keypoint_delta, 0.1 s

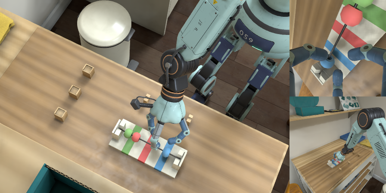R 103 1110 341, -13 80 -59, 46 58 68, 37, tips 0 -26 133, 23 13 133, -23 13 133. Camera 1178, 5 92 40, 100 -5 0

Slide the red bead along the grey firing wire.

R472494514498498497502503503t500500499i500500500m501500500
